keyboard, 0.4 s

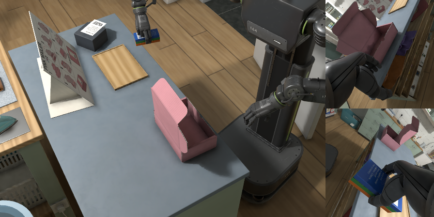R -128 1131 1455, 0 100 0, 23 0 -97, 47, tips 12 9 105, 20 69 105, 5 69 105, -9 35 47, -18 35 43. L 297 1106 916, 0 100 0, 100 0 -4, 55, tips 13 -5 105, 18 -73 105, 3 -73 105, -11 -74 102, -23 -75 92. Base. Camera 2089, -4 75 66, 100 5 0

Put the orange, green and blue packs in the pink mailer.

R> d1 r1 s1 x15 L> d1 s1 x1 B 5 100 -11.3
